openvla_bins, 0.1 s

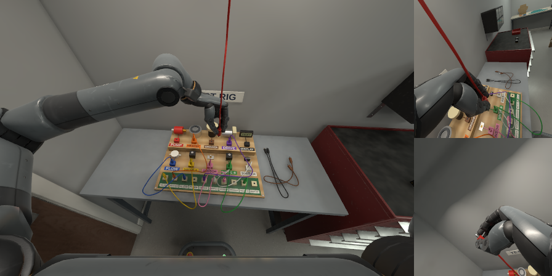R 18 -388 87, -91 6 41, 24 -73 65, 8, tips 17 33 124, 24 58 124, 6 56 124, -14 43 56. L 40 -31 456, 19 83 52, -81 44 -39, 5, tips 17 -34 124, 24 -56 125, 6 -54 124, -13 -40 65. Base. Head 0 49. Camera 640, 0 -66 -75

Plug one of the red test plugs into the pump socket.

130 130 129 128 128 124 0 128 128 128 128 128 128 128 128 128 128 128 128 126 125 127 129 129 129 0 127 127 127 128 129 127 128 129 127 128 128 127 128 128 128 128 128
